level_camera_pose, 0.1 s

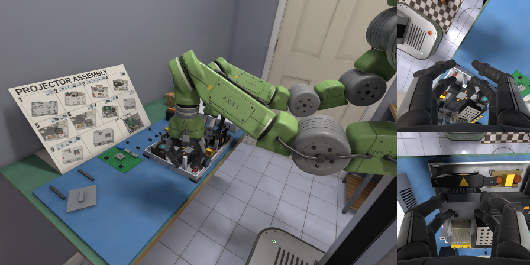R 84 441 716, 0 100 0, -53 0 -85, 60, tips 18 -37 147, 18 39 147, -18 28 146, -18 -29 146. L -15 377 446, 0 100 0, -100 0 1, 28, tips 19 22 146, 18 -22 146, -18 -22 146, -18 22 146. Base. Camera 506, 3 53 85, 100 -6 0
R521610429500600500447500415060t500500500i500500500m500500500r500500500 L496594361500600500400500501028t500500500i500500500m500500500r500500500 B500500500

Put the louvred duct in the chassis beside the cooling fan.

R521611429500600500447500415045t500505500i500493500m500504501r500497501 Lt500499500r500499500
